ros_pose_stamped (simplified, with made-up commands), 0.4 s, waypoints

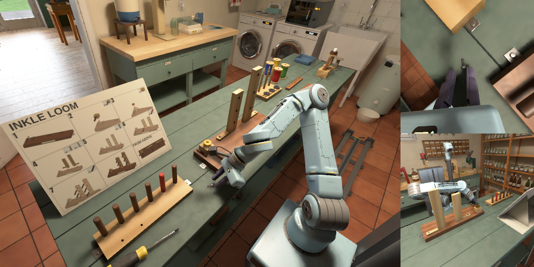R 384 207 29, 33 54 -78, 86 -51 1, 22. Camera 140 576 601, 51 -57 -65, -72 -70 5
pose: {position: {x: 0.3844, y: 0.2070, z: 0.0290}, orientation: {x: -0.818, y: -0.467, z: -0.293, w: 0.163}}
gripper: {position: 0.0219}

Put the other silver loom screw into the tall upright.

pose: {position: {x: 0.3872, y: 0.2176, z: 0.0170}, orientation: {x: -0.820, y: -0.465, z: -0.293, w: 0.161}}
